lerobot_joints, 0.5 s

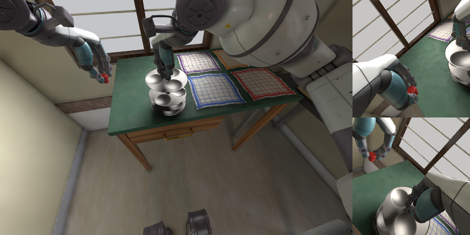R joints 111 45 -58 133 -119 97 -119, 622 -73 977, 2 0 -100, 96 27 2, 1, tips 21 48 153, 33 66 154, 9 75 154. L joints 113 54 -59 128 66 -89 52, 660 147 985, 0 0 -100, -96 26 0, 16, tips 21 -37 153, 34 -74 155, 8 -74 154. Torso joints 288. Base. Head -14 54. Camera 247 -17 1228, 57 -14 -81, -24 -97 0
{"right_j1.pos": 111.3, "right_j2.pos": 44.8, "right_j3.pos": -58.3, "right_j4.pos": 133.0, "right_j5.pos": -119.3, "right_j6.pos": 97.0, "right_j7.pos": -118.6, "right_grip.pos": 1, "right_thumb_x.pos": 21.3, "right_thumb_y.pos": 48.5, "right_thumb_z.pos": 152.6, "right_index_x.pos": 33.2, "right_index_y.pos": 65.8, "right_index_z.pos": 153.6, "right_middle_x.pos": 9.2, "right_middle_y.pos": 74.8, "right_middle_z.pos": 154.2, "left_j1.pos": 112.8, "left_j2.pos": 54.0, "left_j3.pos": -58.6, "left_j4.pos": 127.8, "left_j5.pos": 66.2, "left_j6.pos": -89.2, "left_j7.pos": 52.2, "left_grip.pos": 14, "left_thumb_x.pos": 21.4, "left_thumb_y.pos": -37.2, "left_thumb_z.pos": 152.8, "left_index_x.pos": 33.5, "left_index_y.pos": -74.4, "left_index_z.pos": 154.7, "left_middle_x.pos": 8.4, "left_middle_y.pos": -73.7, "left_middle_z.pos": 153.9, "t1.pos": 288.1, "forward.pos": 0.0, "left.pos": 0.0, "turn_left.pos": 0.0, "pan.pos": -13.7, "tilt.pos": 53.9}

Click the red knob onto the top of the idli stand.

{"right_j1.pos": 111.1, "right_j2.pos": 44.6, "right_j3.pos": -59.1, "right_j4.pos": 133.0, "right_j5.pos": -119.9, "right_j6.pos": 97.4, "right_j7.pos": -118.7, "right_grip.pos": 0, "right_thumb_x.pos": 19.6, "right_thumb_y.pos": 63.8, "right_thumb_z.pos": 146.7, "right_index_x.pos": 32.6, "right_index_y.pos": 63.6, "right_index_z.pos": 152.5, "right_middle_x.pos": 8.1, "right_middle_y.pos": 58.9, "right_middle_z.pos": 146.2, "left_j1.pos": 112.8, "left_j2.pos": 53.9, "left_j3.pos": -58.6, "left_j4.pos": 127.8, "left_j5.pos": 66.2, "left_j6.pos": -89.3, "left_j7.pos": 52.2, "left_grip.pos": 1, "left_thumb_x.pos": 23.5, "left_thumb_y.pos": -57.2, "left_thumb_z.pos": 147.0, "left_index_x.pos": 31.8, "left_index_y.pos": -64.3, "left_index_z.pos": 151.3, "left_middle_x.pos": 8.2, "left_middle_y.pos": -64.9, "left_middle_z.pos": 150.0, "t1.pos": 288.1, "forward.pos": 0.0, "left.pos": 0.0, "turn_left.pos": 0.0, "pan.pos": -13.7, "tilt.pos": 53.9}
